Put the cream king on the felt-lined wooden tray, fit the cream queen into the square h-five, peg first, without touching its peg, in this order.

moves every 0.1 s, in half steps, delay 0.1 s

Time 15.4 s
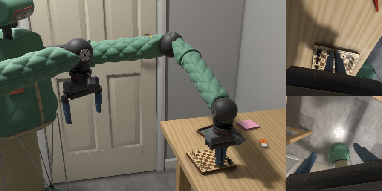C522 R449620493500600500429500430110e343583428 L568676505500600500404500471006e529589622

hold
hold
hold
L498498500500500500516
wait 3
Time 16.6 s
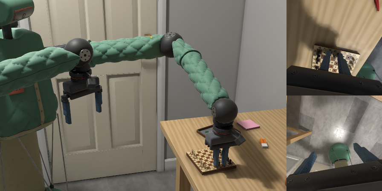C522 R449620493500600500429500430110e343583428 L568674505500600500404500471022e529588623

L498420500e494476487
L496420501e494478487
L496436501e494486487
L498460500e496496478
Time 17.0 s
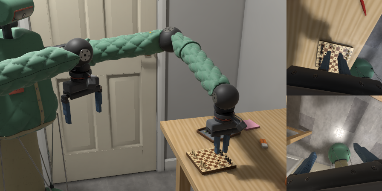C522 R449620493500600500429500430110e343583428 L568659505500600500404500471022e528581625

L500480500
hold
hold
hold
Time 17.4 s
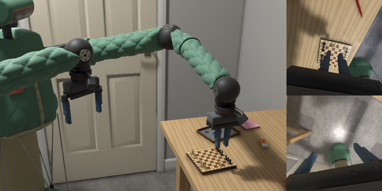C522 R449620493500600500429500430110e343583428 L568656505500600500404500471022e528580624

hold
L496496501
hold
hold
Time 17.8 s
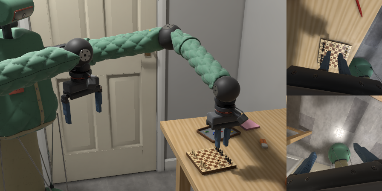C522 R449620493500600500429500430110e343583428 L568656505500600500404500471022e528580625

hold
hold
hold
hold
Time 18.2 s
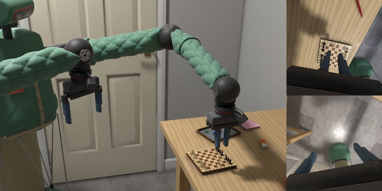C522 R449620493500600500429500430110e343583428 L568656505500600500404500471022e528580625

done
